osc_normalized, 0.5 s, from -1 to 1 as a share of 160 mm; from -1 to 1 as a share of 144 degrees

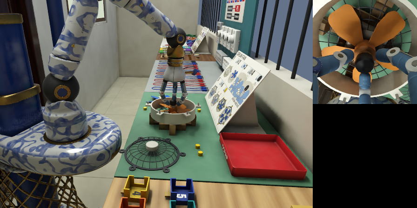R 357 291 908, -1 1 -100, 20 -98 -1, 35, tips 0 -26 147, 22 13 147, -22 13 147. Base. Camera 613 -569 1256, -33 87 -38, 93 36 1

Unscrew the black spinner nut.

[0.002, 0.002, 0.002, -0.001, 0.002, -0.204, 0.87, 0.000, 0.053, 0.000, -0.039, -0.026, 0.003, 0.017, -0.012, 0.000, 0.000, 0.000, 0.000]
